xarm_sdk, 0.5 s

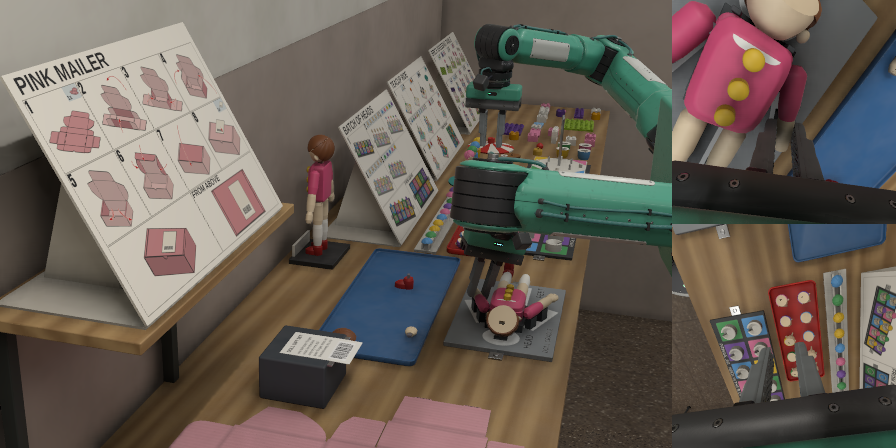R 435 -384 255, -1 -1 -100, 98 -18 -1, 23. L 456 -52 51, 22 3 -97, 95 20 23, 16. Base. Camera 540 1588 773, 11 -93 -34, -99 -12 1
right.set_servo_cartesian([435.5, -384.3, 255.1, -179.6, 0.6, 79.5])
right.set_gripper_position(177)
left.set_servo_cartesian([456.1, -52.2, 50.9, 166.9, 0.8, 101.9])
left.set_gripper_position(122)
base.move(0.0, 0.0, 0.0)

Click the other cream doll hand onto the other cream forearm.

right.set_servo_cartesian([435.7, -385.0, 254.6, -179.6, 0.6, 79.5])
left.set_servo_cartesian([457.0, -53.1, 50.9, 166.9, 0.4, 101.6])
left.set_gripper_position(238)
base.move(0.2, -0.2, -0.1)
